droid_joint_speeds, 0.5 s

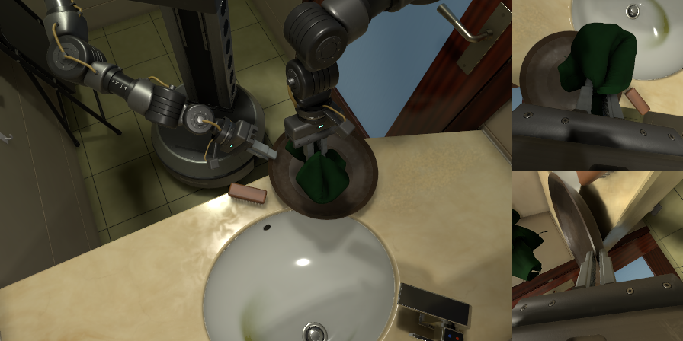R joints 62 -22 -92 60 -24 -7 -27, 420 386 842, 2 87 -50, -1 -50 -87, 8. L joints 126 67 -125 121 -80 -12 -2, 469 495 966, 31 22 -93, 60 -80 1, 16. Torso joints 691. Camera 826 455 1656, -40 -11 -91, -23 97 -1

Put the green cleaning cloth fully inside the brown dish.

[0.00, 0.00, 0.00, 0.01, 0.00, 0.00, 0.00, 0.94, -0.41, 0.19, -0.11, 0.04, 0.27, -0.44, -0.02, 0.92, 0.000]
